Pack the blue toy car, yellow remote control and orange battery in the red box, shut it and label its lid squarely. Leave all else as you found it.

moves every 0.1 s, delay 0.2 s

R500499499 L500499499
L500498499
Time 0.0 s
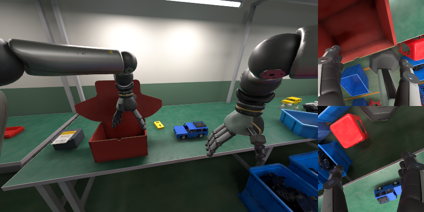C522 R565569318500600499404500527126t500425645i523574647m500574647r477574647e600490249 L467571363500600500597500474126t500576645i523426647m500426647r477426647e423498301 E515522

R500496499e499497502 L500496499e502497501
R500493499e500493502 L500493499e501494502
R500489499e500490502 L500489498e501490502
R500487499e500488502 L500486498e502488502
R500483499e500484502 L501483499e502484502
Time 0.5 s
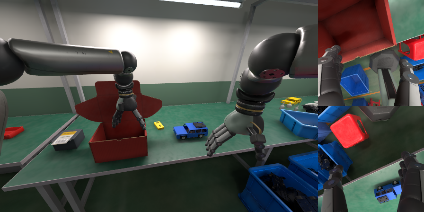C522 R565569318500600499404500527126t500425645i523574647m500574647r477574647e600489249 L466571363500600500597500474126t500576645i523426647m500426647r477426647e423498301 E515522

R500480499e500481502 L501481499e502481502
R500477499e499479501 L500477499e502479501
R500475498e498478500 L500474499e503478500
R500474498e497478500 L500473499e504478500
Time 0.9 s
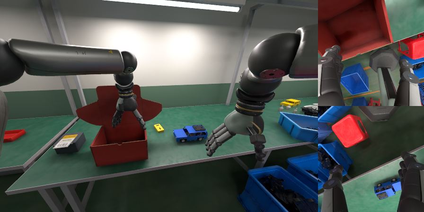C522 R565569318500600499404500527126t500425645i523574647m500574647r477574647e599489248 L467571363500600500597500474126t500576645i523426647m500426647r477426647e423497301 E515522

R501476499e498479501 L500476499e504479501
R501479499e499480502 L500479499e502480501
R500479499e499479502 L500478499e502479501
R500478499e499479502 L500478498e502479501
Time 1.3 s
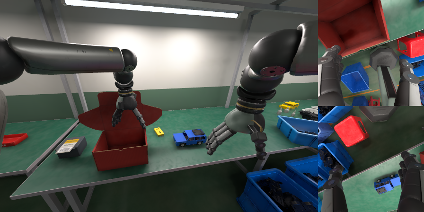C522 R565567318500600499404500527126t500425645i523574647m500574647r477574647e599488248 L467569363501600500597500474126t500576645i523426647m500426647r477426647e424496301 E515522

R500478498e499480502 L500478498e502480502
R500480498e500481502 L500480499e501481502
R500480499e500481502 L500480499e502481502
R500480499e499481502 L500480499e502481502
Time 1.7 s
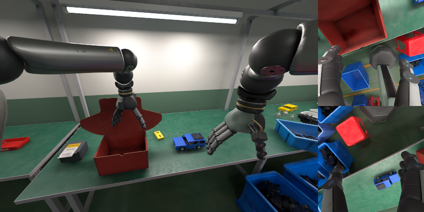C522 R565567317500600499404500527126t500425645i523574647m500574647r477574647e599488248 L467569363500600500597500474126t500576645i523426647m500426647r477426647e424496301 E515522

R500480499e499480502 L500480499e502481502
R500479499e499480502 L500479498e502480501
R500479499e499480502 L500478498e502480501
R500480498e500481502 L500479499e502481502
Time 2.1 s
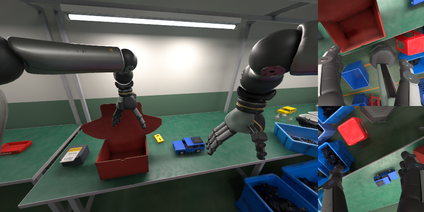C522 R565567318500600499404500527126t500425645i523574647m500574647r477574647e599488248 L467569363500600500597500474126t500576645i523426647m500426647r477426647e424496301 E515522

R500480498e500481502 L500480499e502481502
R500478499e499480502 L500478499e503480501
R500478499e498480502 L500478498e502480501
R500479499e499480502 L500479498e502480502
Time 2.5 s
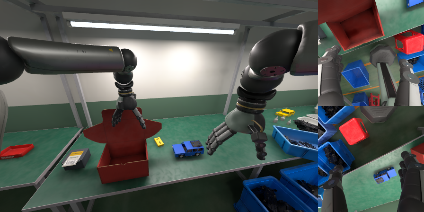C522 R565567317500600499404500527126t500425645i523574647m500574647r477574647e599489248 L466569363500600500597500474126t500576645i523426647m500426647r477426647e424496301 E515522

R500480498e500480502 L500480499e502481502
R500480498e500480502 L500480499e502481502
R500480499e499480502 L501480499e502481502
R500479499e499480502 L501478498e503480501
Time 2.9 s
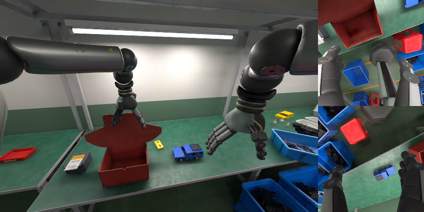C522 R565567317500600499404500527126t500425645i523574647m500574647r477574647e599488248 L466569363500600500597500474126t500576645i523426647m500426647r477426647e424496301 E515522

R500478499e499480502 L500478498e503480501
R500480498e500481502 L500480499e502481502
R500480498e499480502 L500479499e502481502
R500480499e499480502 L500480499e502481502
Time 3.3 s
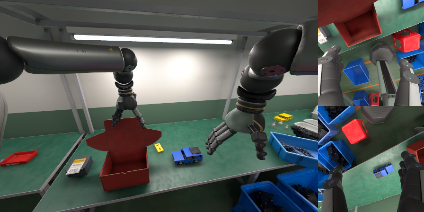C522 R565567317500600499404500527126t500425645i523574647m500574647r477574647e599488248 L467569363500600500597500474126t500576645i523426647m500426647r477426647e424496301 E515522

R500479499e499480502 L500479498e502480502
R500479499e500480502 L500479498e502480502
R500478498e499480502 L500478498e503480501
R501478498e499480502 L500478499e503480501
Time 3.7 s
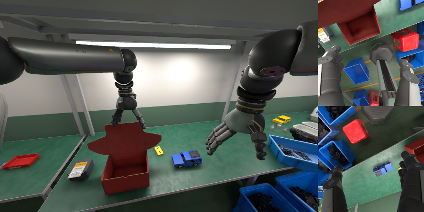C522 R565567317500600499404500527126t500425645i523574647m500574647r477574647e599488248 L467569363500600500597500474126t500576645i523426647m500426647r477426647e424496301 E515522

R501480499e499481502 L500479499e502481502
R500481499e499481502 L500480498e502481502
R500480499e499481502 L500480498e502481502
R500479498e499480502 L500479499e503481502
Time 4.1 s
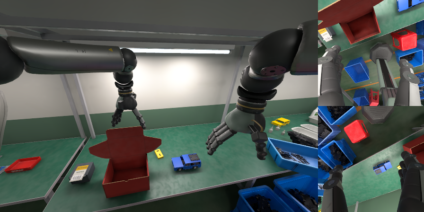C522 R565567318500600499404500527126t500425645i523574647m500574647r477574647e599488248 L466569363501600500597500474126t500576645i523426647m500426647r477426647e424496301 E515522

R500480498e500481502 L500480499e502481502
R500479498e499480502 L501479498e502480502
R500480499e500480503 L501480498e502480502
R500482499e501481503 L500482498e501481503
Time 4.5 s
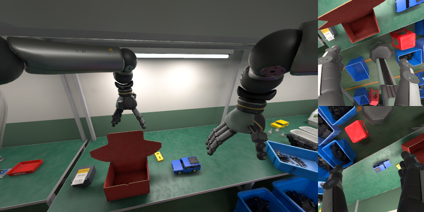C522 R565567317500600499404500527126t500425645i523574647m500574647r477574647e599488248 L466569363501600500597500474126t500576645i523426647m500426647r477426647e424496301 E515522

R500486498e502483504 L500486498e500484503
R500489498e501488503 L500489499e501488503
R500492499e499493502 L500492499e502493502
L500495499
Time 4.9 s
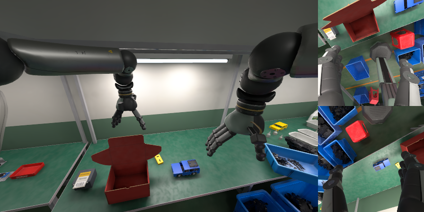C522 R565569317500600499404500527126t500425645i523574647m500574647r477574647e600490248 L467571363500600500597500474126t500576645i523426647m500426647r477426647e423498301 E515522

hold
hold
hold
E500502
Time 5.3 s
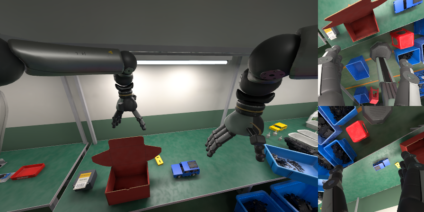C522 R565569317500600499404500527126t500425645i523574647m500574647r477574647e600490248 L466571363500600500597500474126t500576645i523426647m500426647r477426647e423498301 E515522

E498519
E495548
E492579
E490597
E490594
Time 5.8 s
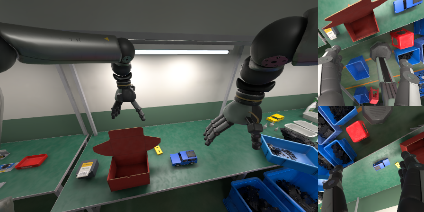C532 R563565319500600499403500525126t500425645i523574647m500574647r477574647e599487251 L464567363500600500597500476126t500576645i523426647m500426647r477426647e422494300 E514532

E493569
hold
hold
hold
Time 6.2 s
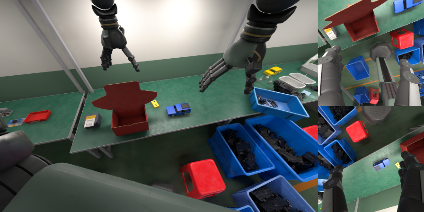C551 R560559325500600499402500522126t500425645i523574647m500574647r477574647e598480257 L459560365500600500598500480126t500576645i523426647m500426647r477426647e419488301 E512551

hold
hold
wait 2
B504502504
B514505512
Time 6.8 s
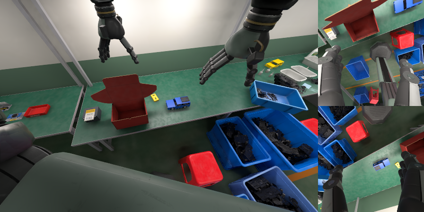C552 R560558325500600499402500522126t500425645i523574647m500574647r477574647e598480258 L459560365500600500598500480126t500576645i523426647m500426647r477426647e419488301 E512552

B525509521
B529511524
B525509520
B514505511
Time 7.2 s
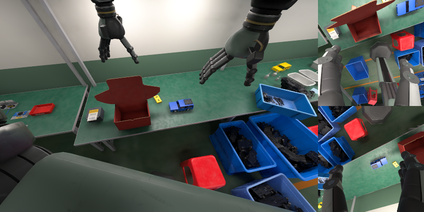C552 R560558326500600500402500522126t500425645i523574647m500574647r477574647e598480260 L459560366500600501598500480126t500576645i523426647m500426647r477426647e420488303 E512552

hold
B499500500
B500500501
B501500503
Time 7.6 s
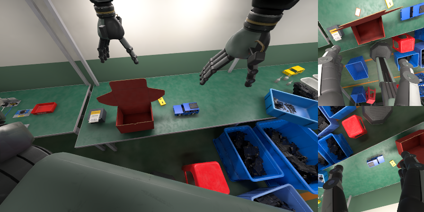C552 R560558323500600499402500522126t500425645i523574647m500574647r477574647e600479255 L459560363501600500598499480126t500576645i523426647m500426647r477426647e419487298 E512552

B503501503
B506502504
B507503505
B507503505
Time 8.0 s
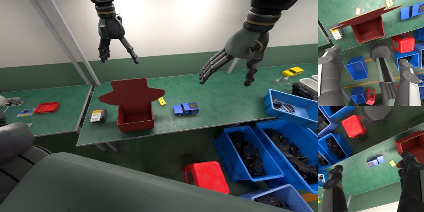C552 R560559326500600499402500522126t500425645i523574647m500574647r477574647e598480259 L459560366500600500598500480126t500576645i523426647m500426647r477426647e420488302 E512552

B507502505
B507502506
B507503507
B508503507
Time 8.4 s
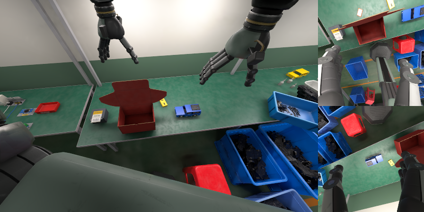C552 R560558325500600500402500522126t500425645i523574647m500574647r477574647e599480258 L459560365501600500598500480126t500576645i523426647m500426647r477426647e419487301 E512552

L500501502 B509503507
B510503508
R500499498 B510504509
B510504509
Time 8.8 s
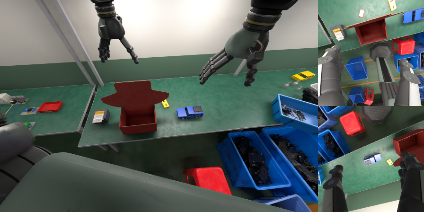C552 R560559325500600499402500522126t500425645i523574647m500574647r477574647e598480258 L459560365500600500598500480126t500576645i523426647m500426647r477426647e420488301 E512552

B510504508
B510503508
B510503508
B510504509
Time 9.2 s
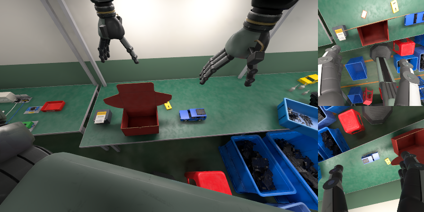C552 R560558325500600499402500522126t500425645i523574647m500574647r477574647e599480258 L459560365501600500598500480126t500576645i523426647m500426647r477426647e420487301 E512552

B510504509
B509504508
B509503508
B509503508
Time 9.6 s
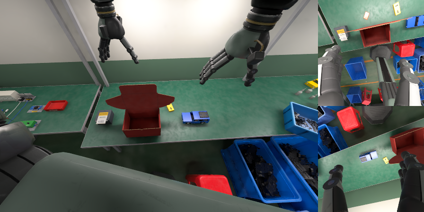C552 R560558325500600499402500522126t500425645i523574647m500574647r477574647e598480258 L459560365500600500598500480126t500576645i523426647m500426647r477426647e419487301 E512552

B509503507
B508503506
B507503506
B507502506
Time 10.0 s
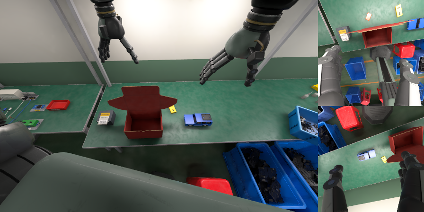C552 R560558325500600499402500522126t500425645i523574647m500574647r477574647e598480258 L459560365500600500598500480126t500576645i523426647m500426647r477426647e419487301 E512552

B506502505
B505502505
B504502504
B504501503
